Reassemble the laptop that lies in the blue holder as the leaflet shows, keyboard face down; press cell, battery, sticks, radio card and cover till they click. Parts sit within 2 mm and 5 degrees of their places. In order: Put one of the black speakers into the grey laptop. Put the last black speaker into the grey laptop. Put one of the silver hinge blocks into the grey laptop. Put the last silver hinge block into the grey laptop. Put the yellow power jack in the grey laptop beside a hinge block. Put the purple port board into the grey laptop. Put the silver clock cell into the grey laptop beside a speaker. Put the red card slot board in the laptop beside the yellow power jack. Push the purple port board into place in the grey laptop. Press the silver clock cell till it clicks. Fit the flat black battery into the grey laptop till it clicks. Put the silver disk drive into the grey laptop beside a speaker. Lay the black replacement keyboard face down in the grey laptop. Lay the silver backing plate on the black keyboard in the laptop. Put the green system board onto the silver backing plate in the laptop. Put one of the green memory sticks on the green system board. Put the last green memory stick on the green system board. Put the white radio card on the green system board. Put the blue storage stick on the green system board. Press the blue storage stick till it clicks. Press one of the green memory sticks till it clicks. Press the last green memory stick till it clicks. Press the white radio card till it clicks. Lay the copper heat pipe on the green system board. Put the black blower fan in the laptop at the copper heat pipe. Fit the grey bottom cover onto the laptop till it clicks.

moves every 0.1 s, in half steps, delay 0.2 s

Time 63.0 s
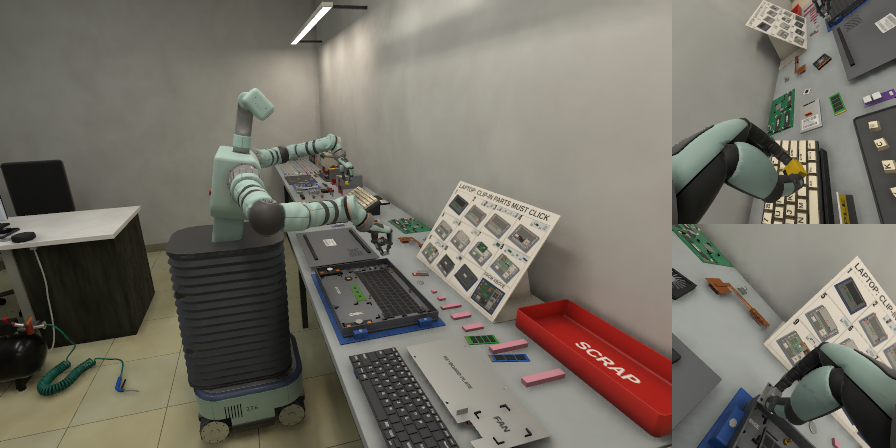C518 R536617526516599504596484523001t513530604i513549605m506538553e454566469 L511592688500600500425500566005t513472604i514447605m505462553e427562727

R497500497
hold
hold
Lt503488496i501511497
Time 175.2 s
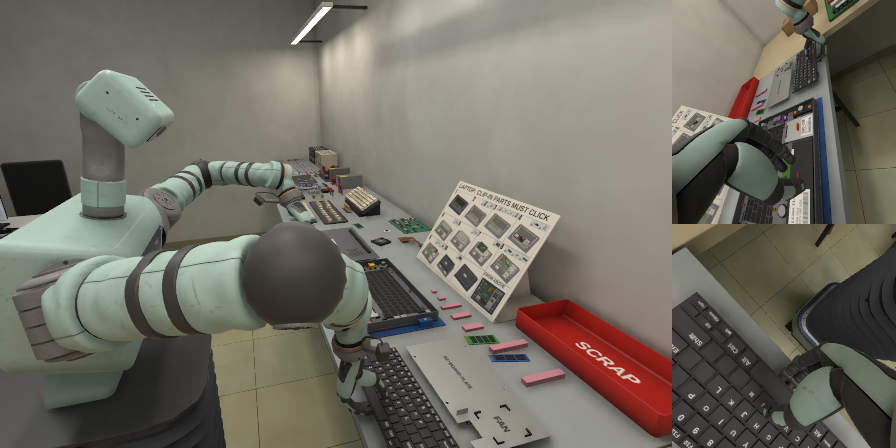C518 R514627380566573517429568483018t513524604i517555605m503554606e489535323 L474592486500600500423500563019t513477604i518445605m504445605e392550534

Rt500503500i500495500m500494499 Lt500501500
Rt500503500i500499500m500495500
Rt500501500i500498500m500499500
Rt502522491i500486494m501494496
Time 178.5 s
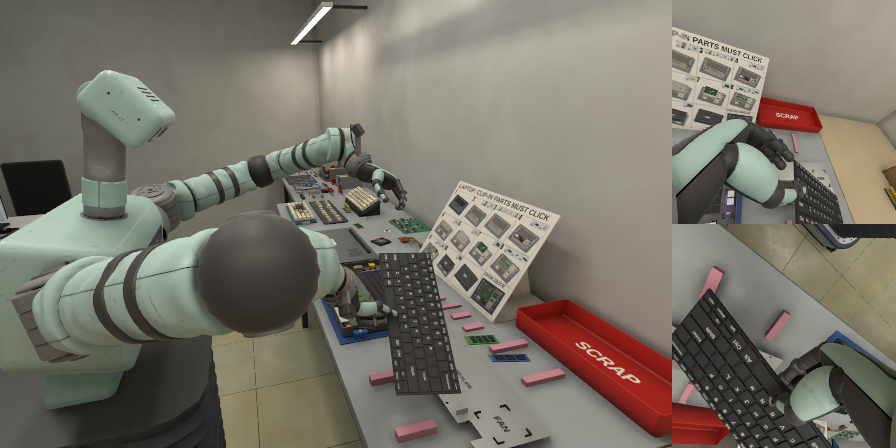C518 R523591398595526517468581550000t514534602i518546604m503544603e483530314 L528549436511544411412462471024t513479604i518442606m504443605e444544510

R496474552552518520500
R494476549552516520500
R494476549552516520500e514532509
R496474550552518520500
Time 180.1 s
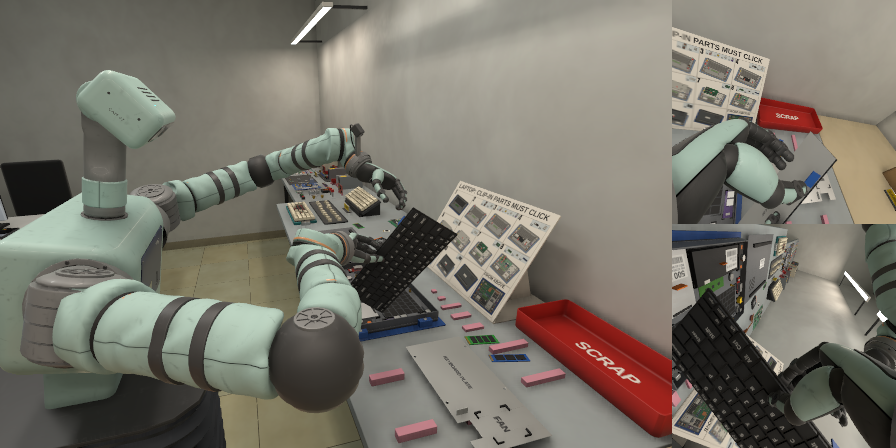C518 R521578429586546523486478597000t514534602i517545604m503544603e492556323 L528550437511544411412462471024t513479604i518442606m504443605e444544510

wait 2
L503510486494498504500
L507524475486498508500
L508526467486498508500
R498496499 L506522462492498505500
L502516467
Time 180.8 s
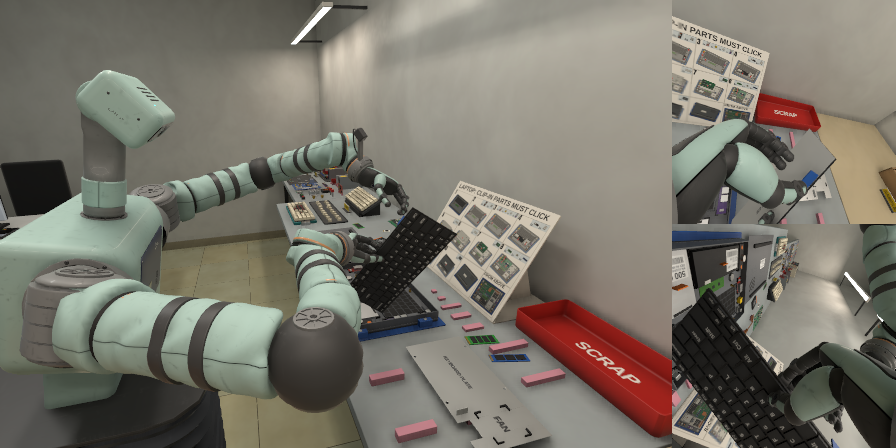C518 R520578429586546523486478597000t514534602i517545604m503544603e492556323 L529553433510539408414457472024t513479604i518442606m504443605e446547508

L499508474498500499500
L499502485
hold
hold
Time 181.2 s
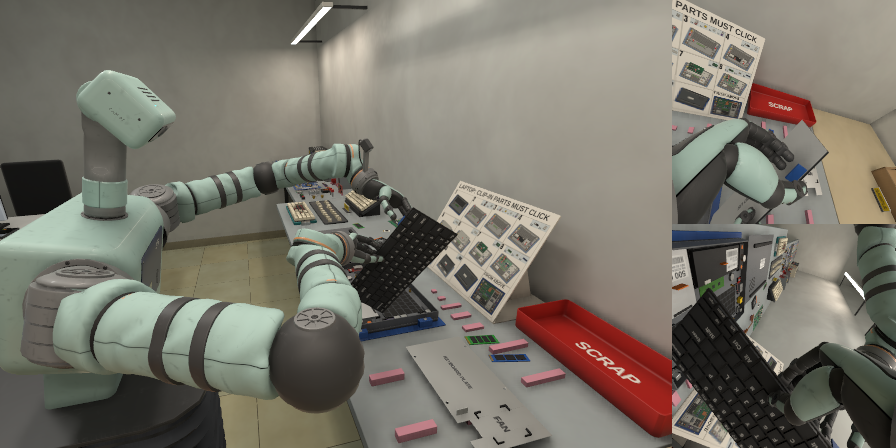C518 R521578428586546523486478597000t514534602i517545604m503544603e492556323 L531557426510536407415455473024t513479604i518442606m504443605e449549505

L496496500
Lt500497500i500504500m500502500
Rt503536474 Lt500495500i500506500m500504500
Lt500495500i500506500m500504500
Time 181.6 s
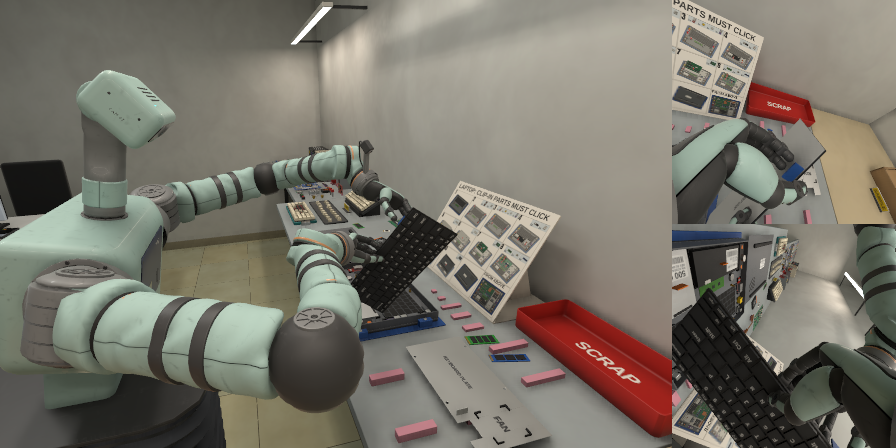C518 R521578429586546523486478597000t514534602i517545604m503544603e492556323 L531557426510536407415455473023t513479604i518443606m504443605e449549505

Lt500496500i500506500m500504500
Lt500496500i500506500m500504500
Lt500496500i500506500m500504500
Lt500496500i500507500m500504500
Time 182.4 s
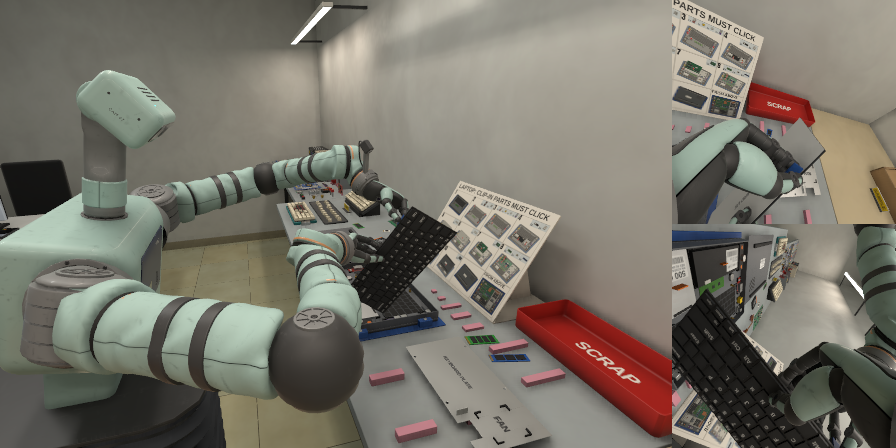C518 R521578429586546523486478597000t514534602i517545604m503544603e492556323 L531557426510536407415455473002t513469605i518457606m504453605e449549505

Lt501489496i499508497m500502498
Lt503470485i498520490m500507495
Lt507457469i497529480m501512491
Lt508456465i497532476m501514491
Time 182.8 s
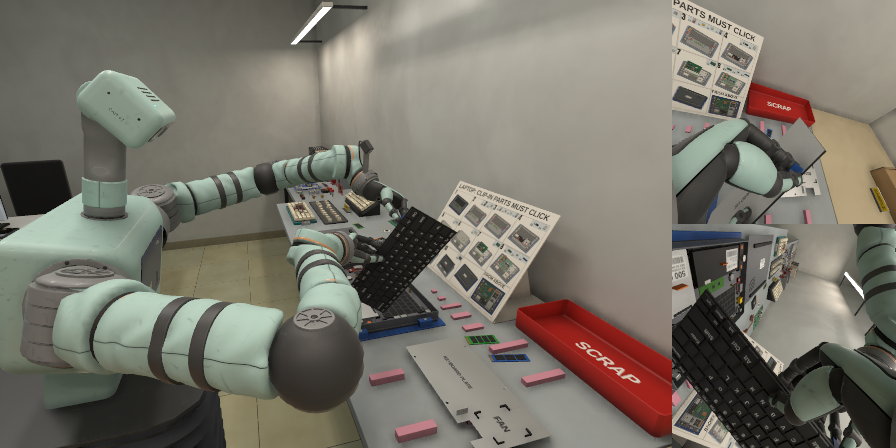C518 R521578429586546523486478597000t514534602i517545603m503544603e492556323 L531557426510536407415455473000t513467604i517458605m503456604e449549505

Li496533476m502515491
Lt508458467
hold
hold
Rt501529483i499479488m501488493
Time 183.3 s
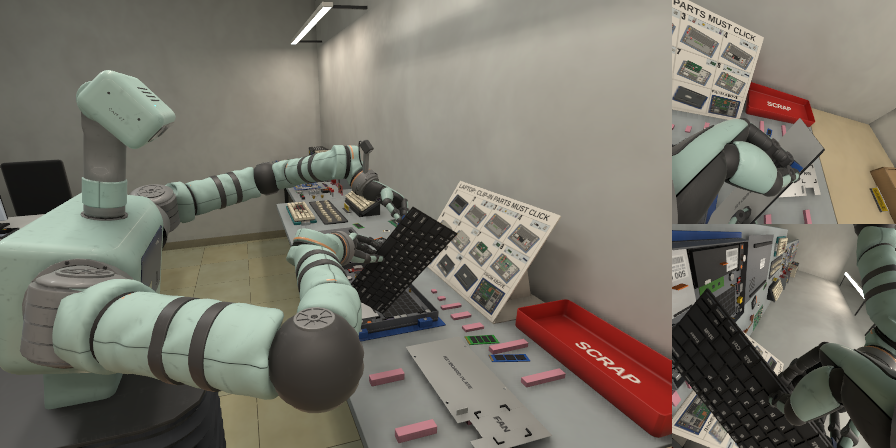C518 R521578429586546523486478597000t514534602i517545604m503544603e492556323 L531557426510536407415455473000t513465603i518458605m503456604e449549505

Rt500511496i500493497m501496498
Rt500499500i500501500m500501500
hold
Rt500499499i500502500m499502500
Rt500499499i500502500m499502500
Rt500495500i500506500m500507500
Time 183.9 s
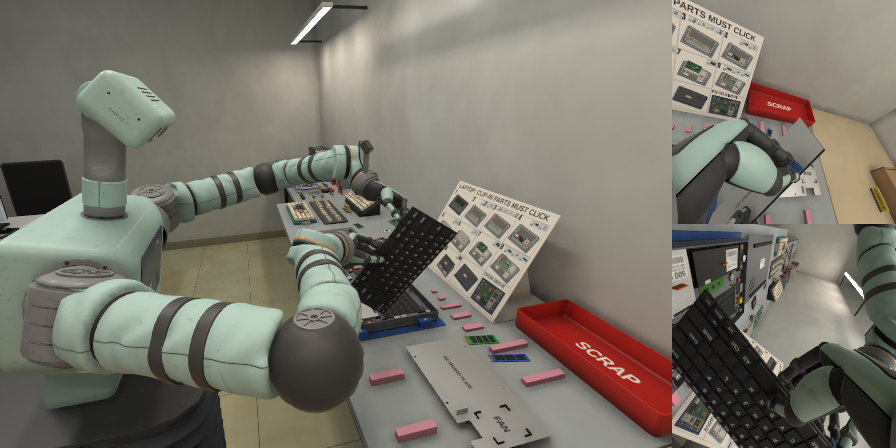C518 R521578429586546523486478597002t514531603i518547604m504546604e492556323 L531557426510536407415455473000t513465603i518458605m503456604e449549505

Rt499490502i500511501m500511501
hold
Ri500505501
hold
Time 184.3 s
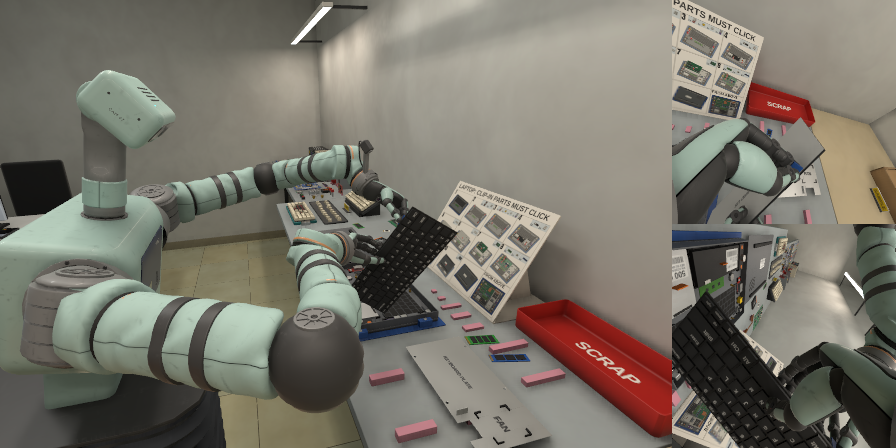C518 R521578429586546523486478597014t513526603i518554604m503552604e492556323 L531557426510536407415455473000t513465603i518458605m503456604e449549505

Rm500501500
R494496498t500499500
R481488495
R463478490
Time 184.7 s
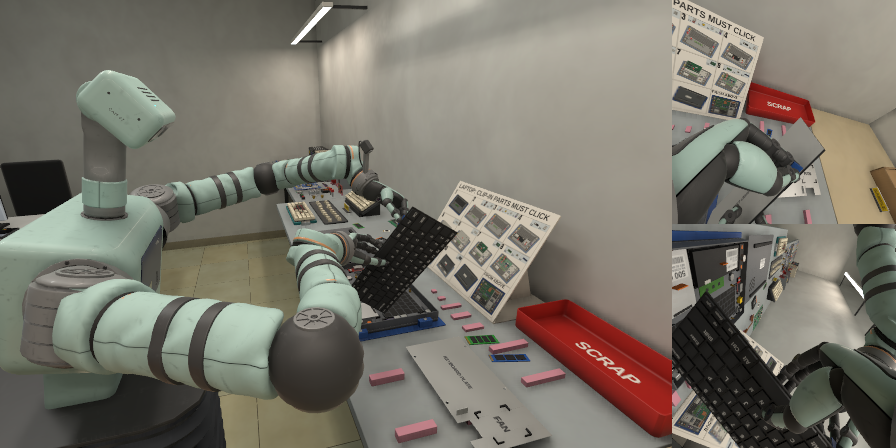C518 R520578428586546523486478597025t513521604i518559605m503558605e492556323 L531557426510536407415455473000t513465603i518458605m503456604e449549505

R455474479
R456474462
R474480428e467474428 Li496534475m502515490
R490492396499502504500e443470395
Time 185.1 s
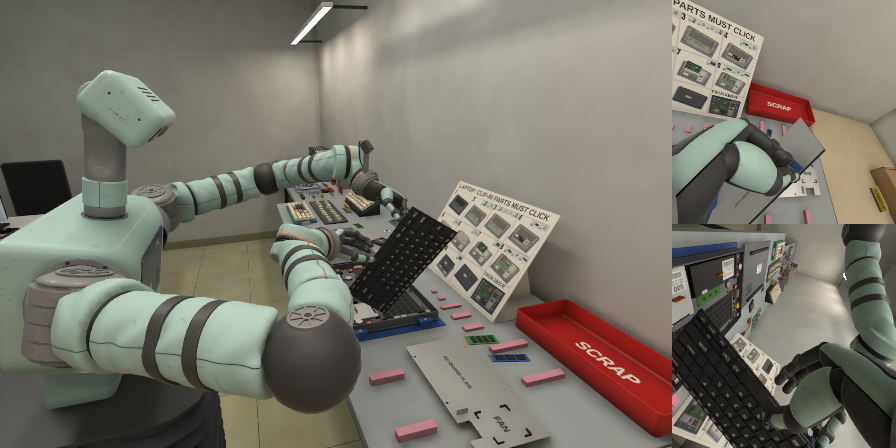C518 R513574425586546523486478597025t513520604i518559605m503558605e491554321 L531557426510536407415455473000t513465603i518458605m503456604e449549505

R506504382497506518500e425458393
R517514387494510532500
R523522404491514546500
R530528421490518554500
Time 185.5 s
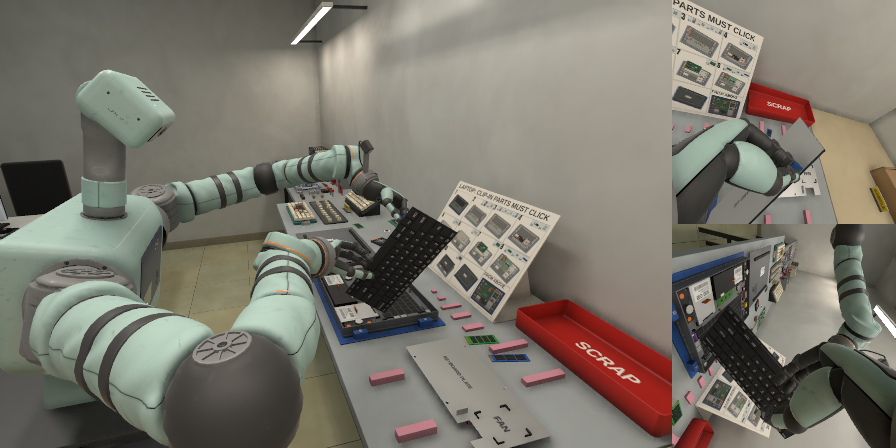C518 R512574402582554520491478597025t513520604i518559605m503558605e480547301 L531557426510536407415455473000t513465603i518458605m503456604e449549505

R533528429492520557500
R533528429493520559500
R531528428493520559500
R530528430495518558500 Lt507459468i496534474
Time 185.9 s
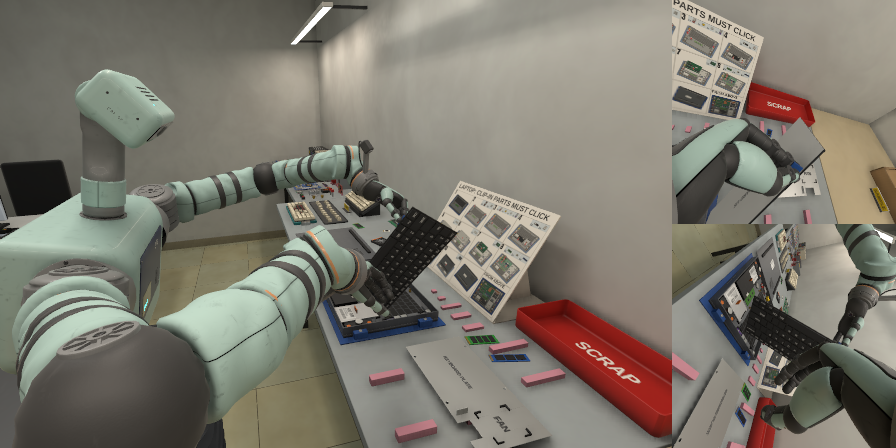C518 R518581384555583506512486598025t513520604i518559605m503558605e468538291 L531557426510536407415455473000t513465603i518458605m503456604e449549505

R527528435499516553500
R524526443501516548500
R517520455503512537500
R509512471503508525500 L497498503502500501500
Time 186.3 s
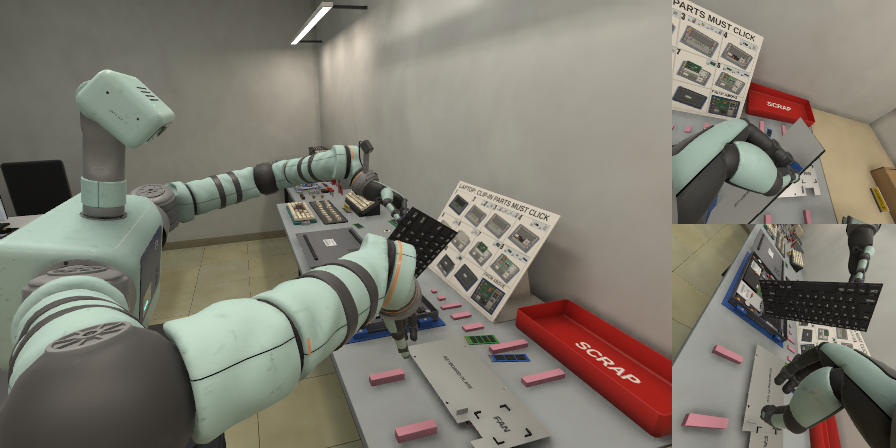C518 R525589368516599499528496596025t513520604i518559605m503558605e466537290 L531557426510536407415455473000t513465603i518458605m503456604e449549505

R503502486500504511500 L495500509510502497500
R499498497499502504500 L493502519521504495500
L491506529533504493500
L491508535542506490500
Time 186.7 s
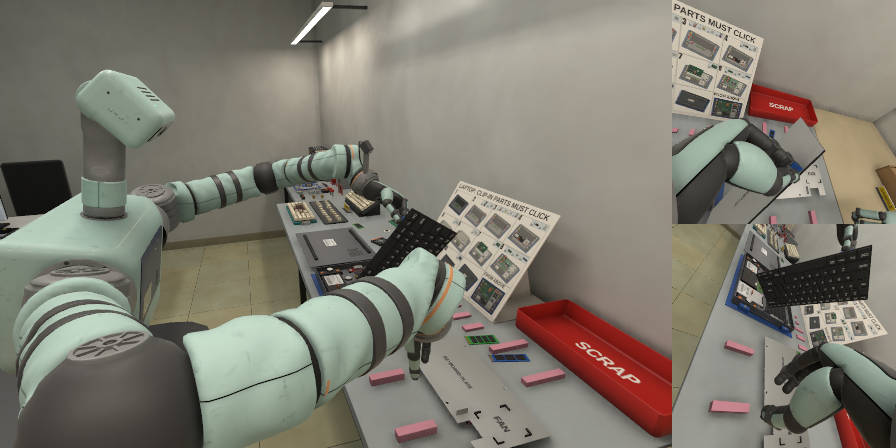C518 R527592362500600500533500594025t513520604i518559605m503558605e467539290 L531558427510541409414457472000t513465603i518458605m503456604e448548505

L492512540549508489500
L488514543554508488500
L488514543555506489500
L488516543556506487500
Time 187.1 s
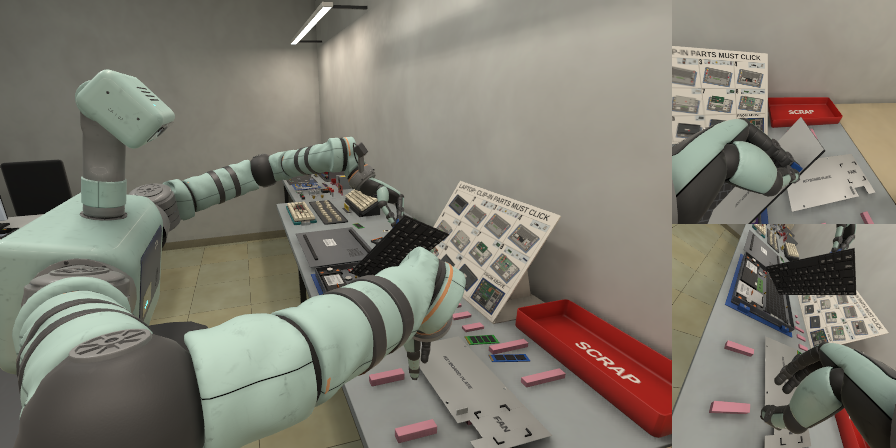C518 R527592362500600500534500594025t513520604i518559605m503558605e468539290 L529562436510568427410475465000t513465603i518458605m503456604e447543506

L489516541556508487500
L488516543555508489500e494478498
L488518543554508488500
L487524540554508488500
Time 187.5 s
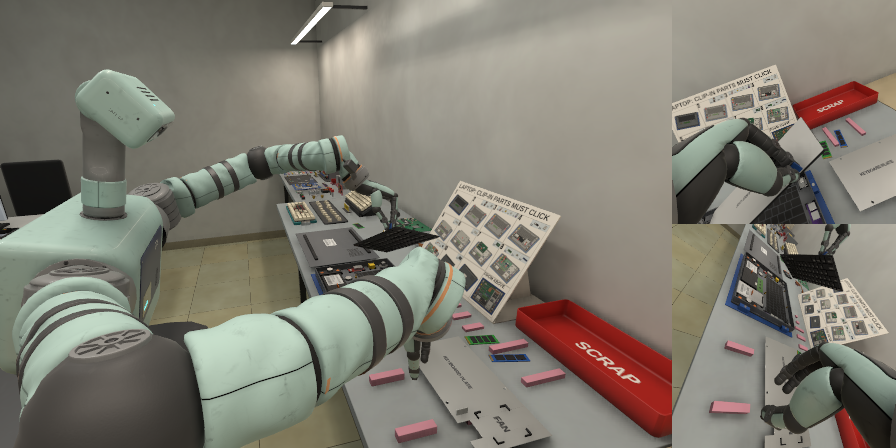C518 R527592363500600500534500594025t513520604i518559605m503558605e468539290 L527568448515593467406502465000t513465603i518458605m503456604e445536506

L488554536549506489500
L491584531541506492500
L493606519526504495500
L495616507
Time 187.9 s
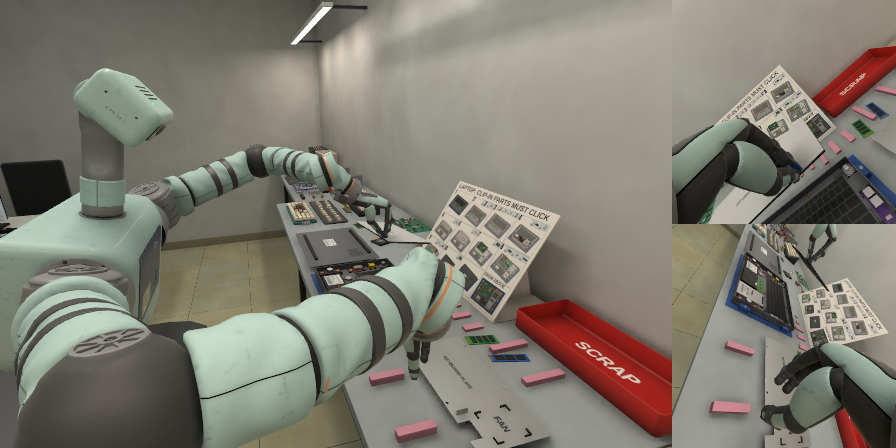C518 R526592362500600500534500594025t513520604i518559605m503558605e468539290 L525580457521598501406521475000t513465603i518458605m503456604e444539507

L497610501503500499500e514560497
L497596501
L496572500
L496546500
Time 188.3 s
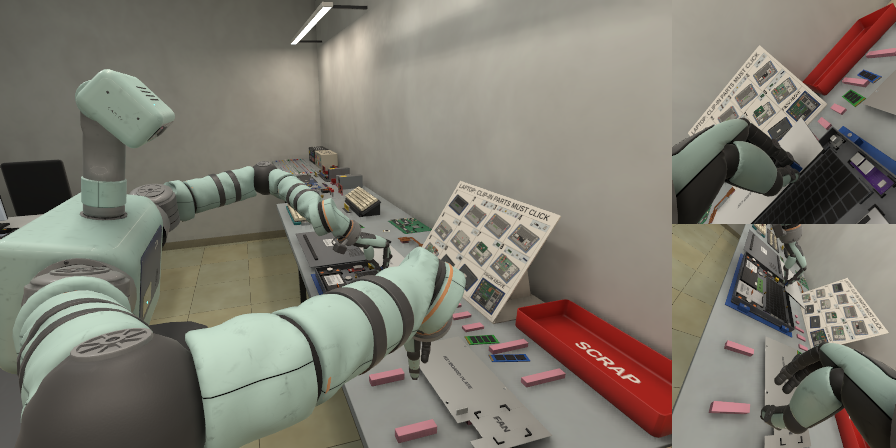C518 R527592363500600500534500594025t513520604i518559605m503558605e468539290 L525605458522597506406523476000t513465603i518458605m503456604e447552507

L496522500
hold
hold
hold
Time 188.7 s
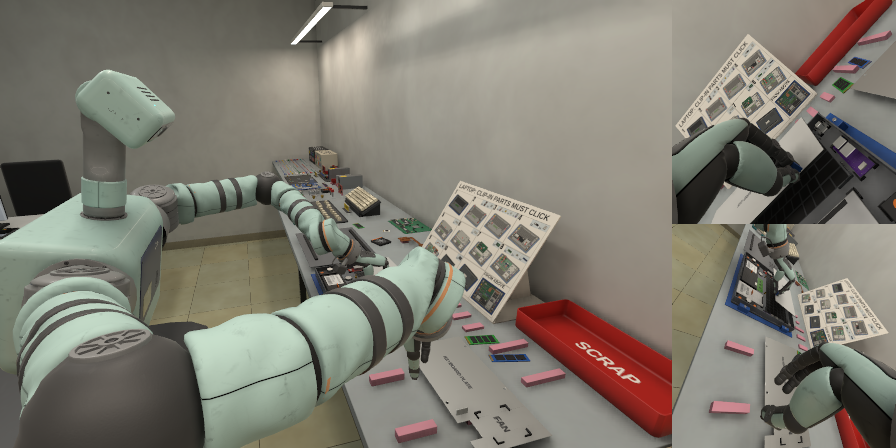C518 R526592363500600500534500594025t513520604i518559605m503558605e468539290 L525612458523597506406523476000t513465603i518458605m503456604e447556507

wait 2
L499496504
hold
Lt507459469i496535473m502516489
hold
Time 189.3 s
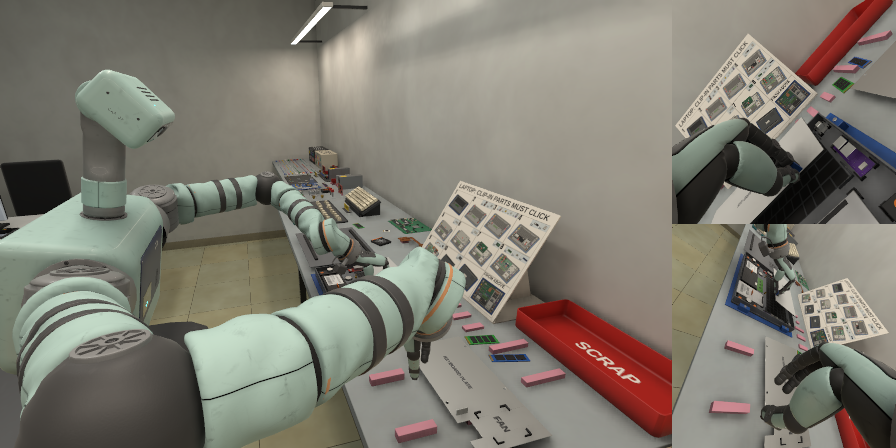C518 R527592363500600500534500594025t513520604i518559605m503558605e468539290 L525612458523597506406523476000t513465603i518458605m503456604e447556507

hold
L497504501497496501500
L497514501497494503500
L497520501497496503500
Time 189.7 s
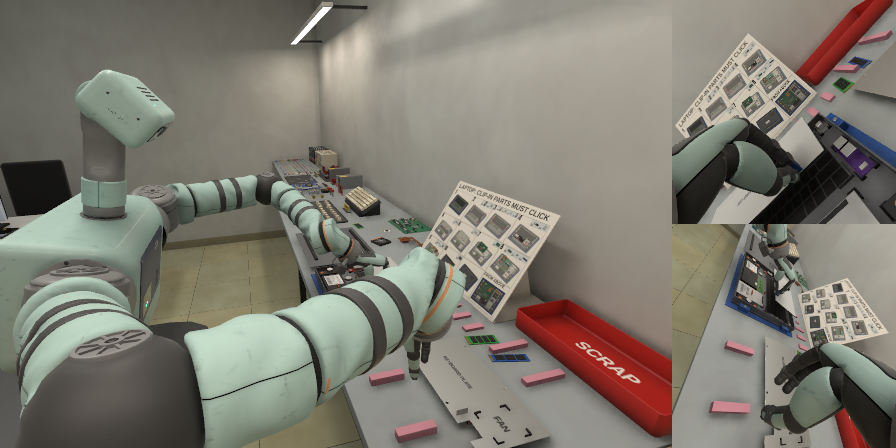C518 R527592363500600500534500594025t513520604i518559605m503558605e468539290 L525612458522597505406523475000t512465603i518458605m503456604e447556507

L497518501
L497510501
hold
hold
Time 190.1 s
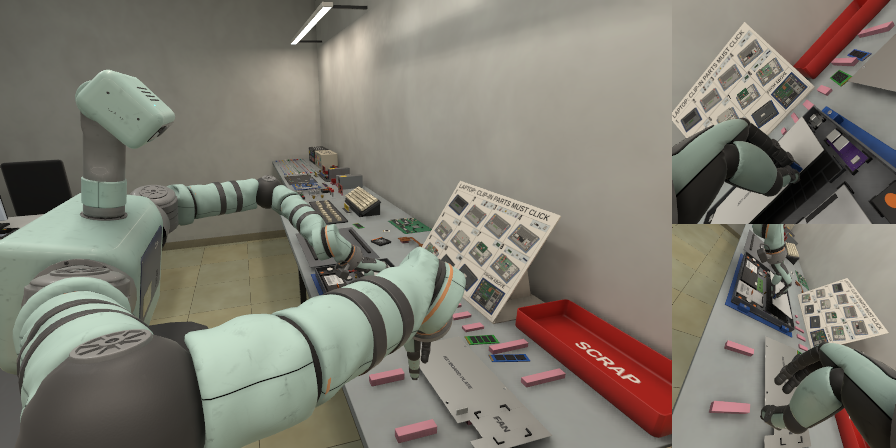C518 R527592363500600500534500594025t513520604i518559605m503558605e468539290 L525617458520598504406521473000t512465603i518458605m503456604e448559507

hold
L497502501500498500500
L497510501500496500500
L499510502
L502506505501498498500
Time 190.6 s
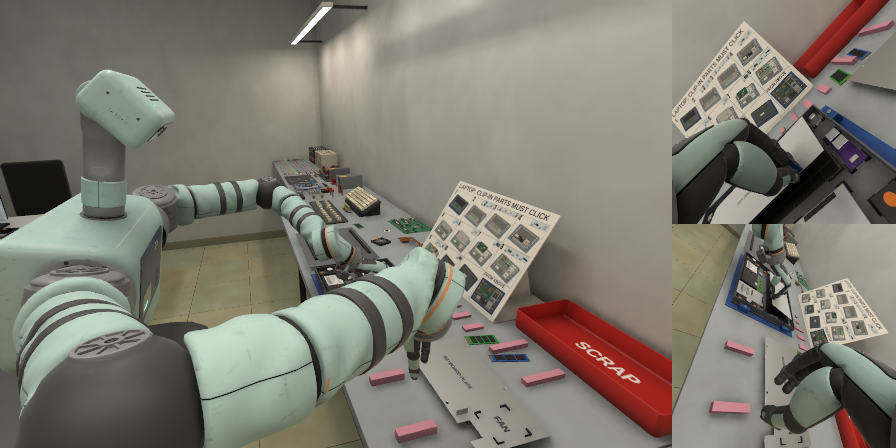C518 R526592362500600500534500594025t513520604i518559605m503558605e468539290 L525618458520598504406520472000t512465603i518458605m503456604e448560506

L504502508
L504500508
L500500504503498499500
L496504500503498497500e505500493
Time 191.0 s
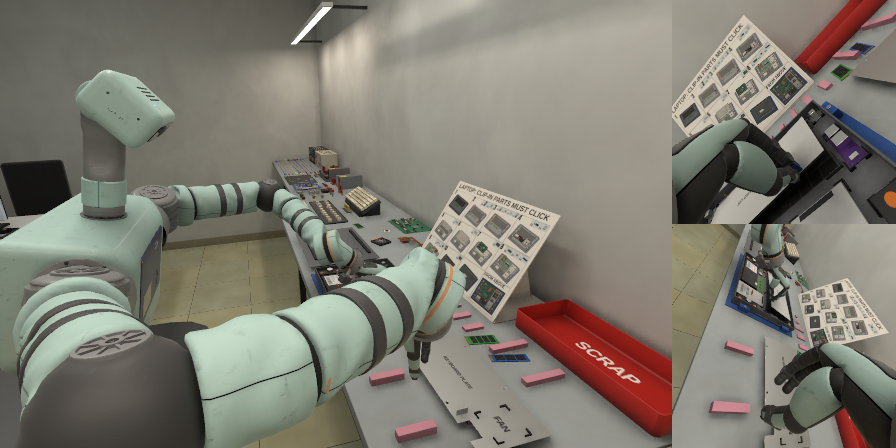C518 R527592363500600500534500594025t513520604i518559605m503558605e468539290 L526620459521598504407521470000t512465603i518458605m503456604e448561506

L496506500504500495500
L496504500504502495500
L494504500504500495500
L494506500504500495500
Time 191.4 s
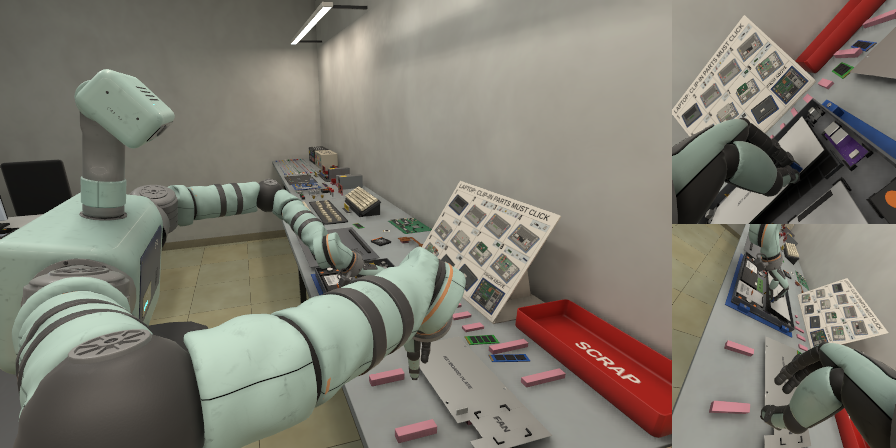C518 R527592362500600500534500594025t513520604i518559605m503558605e468539290 L526621459522597506407523470000t512465603i518458605m503456604e449561505

L494506498504500495500
L494504498504500495500
L494504500504500495500
L494506500504500495500
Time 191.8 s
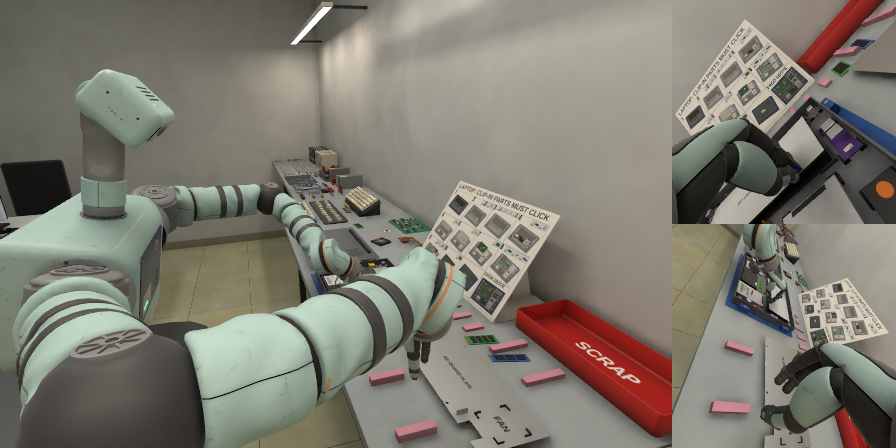C518 R527592363500600500534500594025t513520604i518559605m503558605e468539290 L525623459526596509408527471000t512465603i518458605m503456604e449563505

L496506499504500495500
L496504499502500494500
L496500500
hold
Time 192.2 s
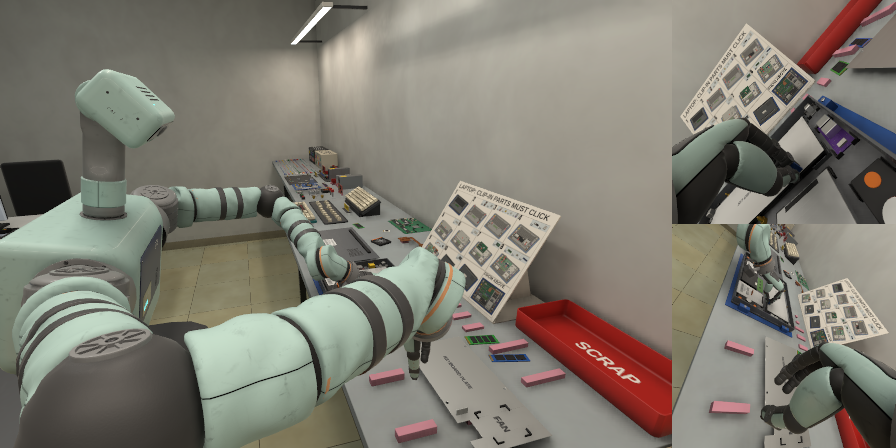C518 R526592363500600500534500594025t513520604i518559605m503558605e468539290 L525625459529595512409531472000t512465603i518458605m503456604e449566504

L497498501
hold
hold
Lt508459470i496535472
hold
L497498501
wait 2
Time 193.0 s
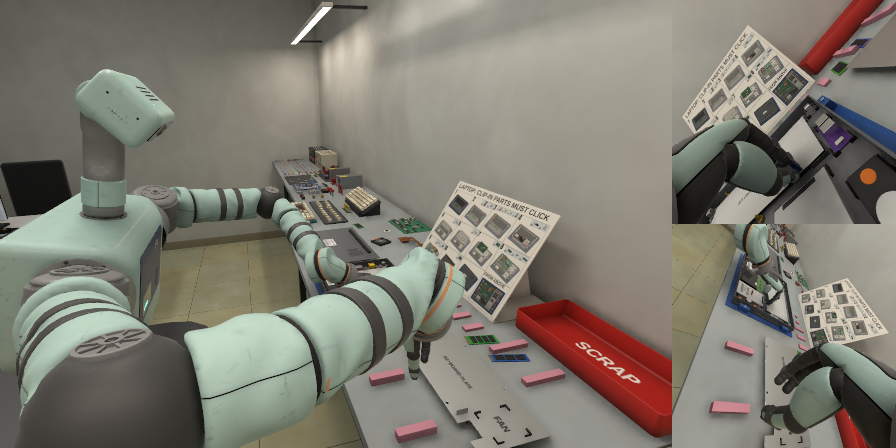C518 R526592363500600500534500594025t513520604i518559605m503558605e468539290 L525625459530595512410533472000t513465604i518458605m503456604e449566505

hold
Rt500502500i500498500m501498500 Lt506467480i497528481m501512493
Rt500505500i500497500m501499500 Lt502487495i499511495m500504498
Rt502521494i500487496m500493498 Lt500501500i500499500m500499500
Rt500501500i500499500m500499500 Lm500499500
Rt502516494i499489496m500494498 Lt499501500i498498500m500498500
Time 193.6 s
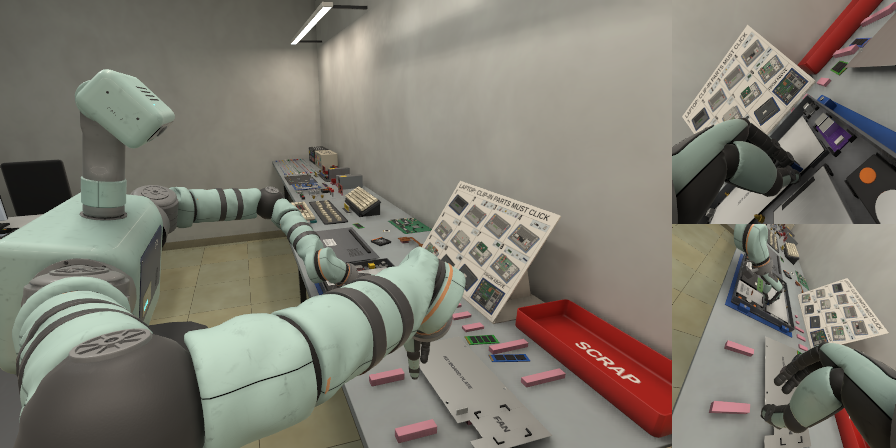C518 R526592363500600500534500594020t513524604i518556605m504557605e468539290 L525626459530595512410533472000t513467604i520458605m503456605e449566505

Rt499492502i500504502m500501501 Lt500501499i499498499m500498499
Rt500507498i500496499m500497499 Lt500505499i500493499m500494499
Rt499489503i501506502m500502501 L497498501t500506500i500491499m500494500
Rm500502501 Li500493500m500496501
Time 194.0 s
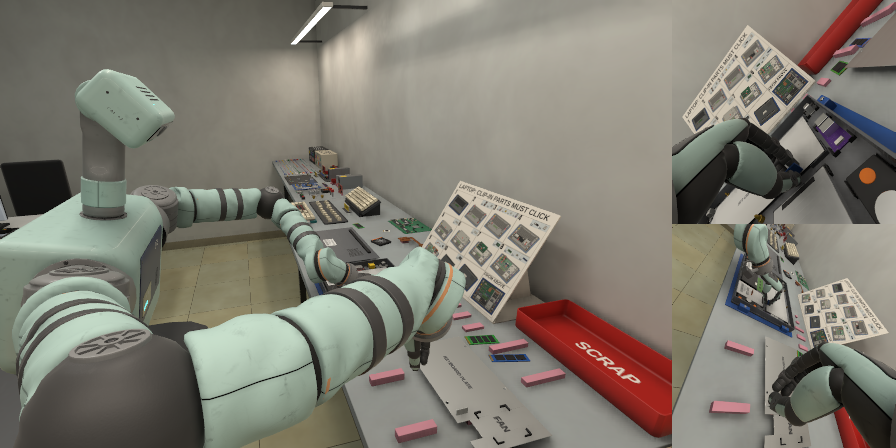C518 R527592362500600500534500594003t514535601i517548603m504552604e468539290 L525625459530594512410533472002t512469604i518455605m503454605e449566505

Lt500502501i500497501
R496498499500498500500 L497494501t500502501
R495508490500492500500 L499480502t500503501
R493520478500484500500 L497464503502502501500
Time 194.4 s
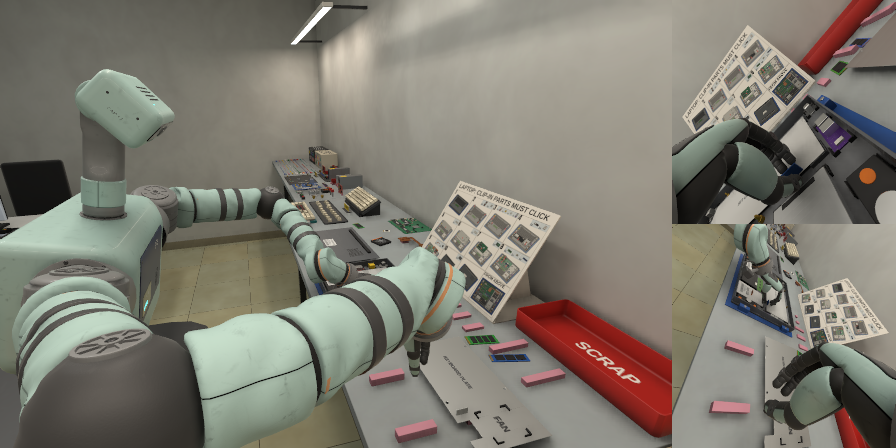C518 R526592362500600500533500594017t513525604i518554605m503555605e468539290 L525625459530594512410533472012t512472604i518447605m503448605e449566505

R492532465501472498500 L476452512500512504500t500501500
R490542453501464498500 L452444525497526507500t500499500
R488550446500458500500 L427444541498540512500e427432575
R485554443498454499500 L410446552500550517500
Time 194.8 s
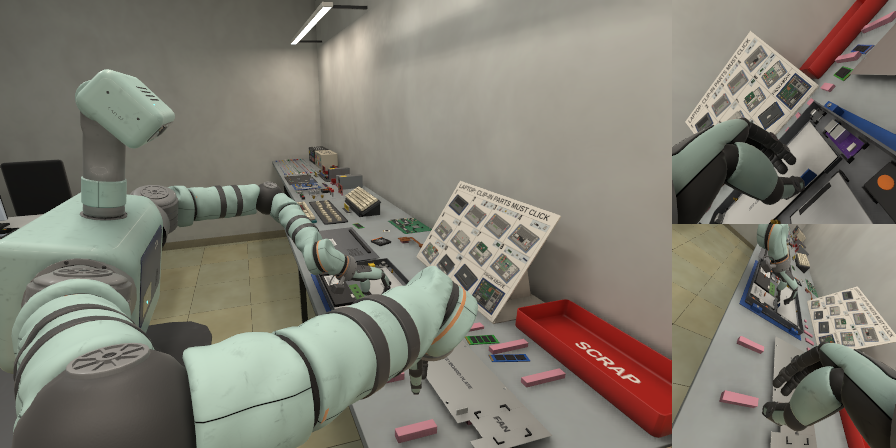C518 R526598356500600500517500598018t513524604i518554605m503555605e466542288 L522618460529595510407531478014t512474604i518447606m503448605e443559512

R488550446498458499500 L404446558501554520500
R490544453500464500500 L402446557503554520500
R492534465500472500500 L400448556505554521500
R494520476498482499500 L405448554505554521500
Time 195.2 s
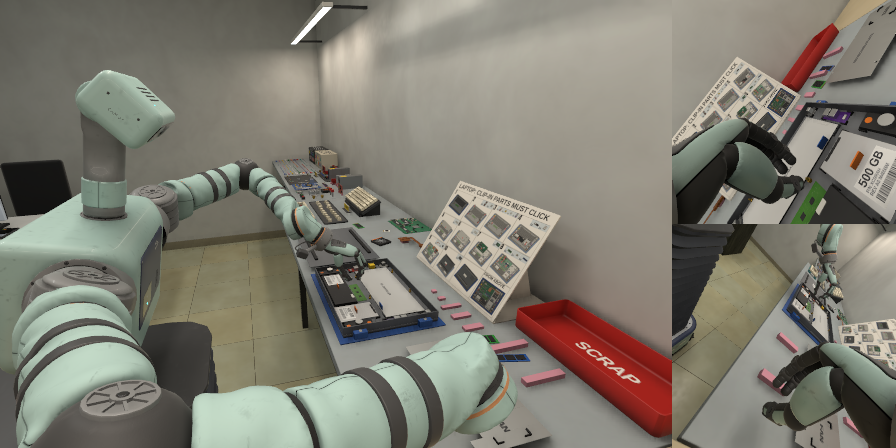C518 R523610344500600501485499599018t513524604i518554605m503555605e467548288 L502606471519598502403519515013t512473604i518447606m503448605e419542527

R496508488498492499500 L413450549504550518500
L422454543501544515500
L441466533500536513500
L460476521501526509500
